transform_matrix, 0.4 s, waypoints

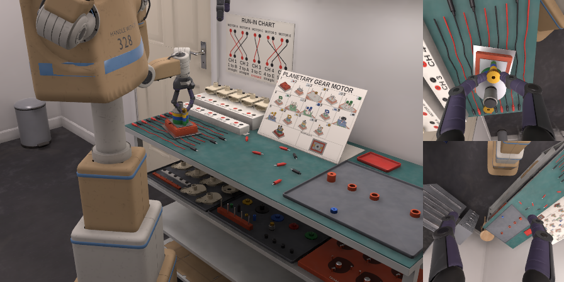R 385 -140 639, 0 0 -100, 0 100 0, 126, tips 0 -74 146, 0 74 147. L 131 565 120, 0 0 -100, -73 -68 0, 20, tips 0 18 145, 0 -18 146. Base. Camera 520 -1330 809, -13 91 -40, 99 14 -1
right matrix: -1.000 0.000 -0.002 0.385 0.000 1.000 -0.003 -0.140 0.002 -0.003 -1.000 0.639; gripper: 0.126; thumb: 0.000 -0.074 0.146; index: 0.000 0.074 0.147
left matrix: 0.678 -0.735 -0.001 0.131 -0.735 -0.678 0.002 0.565 -0.002 0.000 -1.000 0.120; gripper: 0.020; thumb: 0.000 0.018 0.145; index: 0.000 -0.018 0.146
base: 0.000 0.000 0.000

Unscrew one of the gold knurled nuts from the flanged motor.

right matrix: -1.000 0.000 -0.001 0.385 0.000 1.000 -0.003 -0.140 0.001 -0.003 -1.000 0.639
left matrix: 1.000 0.027 0.002 0.130 0.027 -1.000 0.005 0.565 0.002 -0.004 -1.000 0.120; gripper: 0.005; thumb: 0.000 0.003 0.139; index: 0.000 0.005 0.136
